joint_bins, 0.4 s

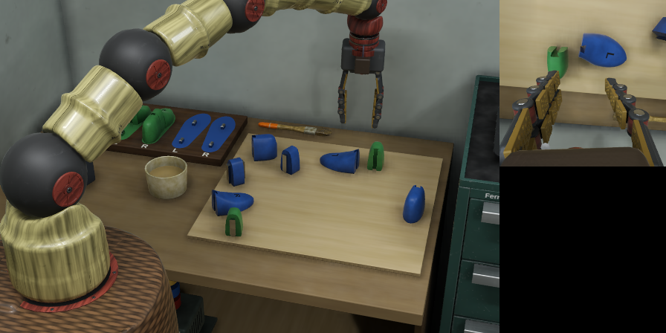R joints 27 60 9 42 2 67 145, 776 -366 914, 3 1 -100, -13 99 1, 58. Torso joints 225. Base. Camera -885 -600 1822, 81 24 -53, 27 -96 -2

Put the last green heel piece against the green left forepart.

136 147 122 111 127 132 134 112 128 128 128 128
